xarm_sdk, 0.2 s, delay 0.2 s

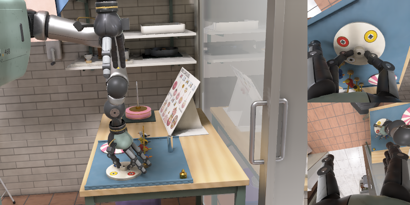R 474 -154 443, 0 0 -100, 0 100 0, 126, tips 0 -75 145, 23 74 147, 0 74 147, -23 74 147. L 455 61 37, 5 13 -99, -94 34 -1, 24, tips 0 22 144, 23 -93 137, 0 -19 146, -23 -93 137. Base. Camera 634 -1063 591, -5 96 -27, 100 4 -4
right.set_servo_cartesian([474.3, -153.7, 443.1, -180.0, -0.1, -180.0])
right.set_gripper_position(850)
right.move_thumb(0.0, -75.3, 145.1)
right.move_index(23.0, 73.7, 146.7)
right.move_middle(0.0, 73.6, 146.7)
right.move_ring(-23.0, 73.6, 146.7)
left.set_servo_cartesian([454.5, 60.5, 37.3, -179.7, 8.2, -110.0])
left.set_gripper_position(162)
left.move_thumb(0.0, 22.4, 144.5)
left.move_index(23.0, -92.9, 137.2)
left.move_middle(0.0, -19.4, 146.4)
left.move_ring(-23.0, -93.4, 136.9)
base.move(0.0, 0.0, 0.0)

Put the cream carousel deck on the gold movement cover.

right.set_servo_cartesian([474.3, -153.7, 443.1, -179.9, 0.0, -180.0])
left.set_servo_cartesian([454.4, 60.9, 82.7, -179.7, 8.2, -110.0])
left.set_gripper_position(64)
left.move_thumb(0.0, 11.7, 141.6)
left.move_index(23.0, -84.5, 142.7)
left.move_middle(0.0, -3.4, 141.2)
left.move_ring(-23.0, -85.7, 141.7)
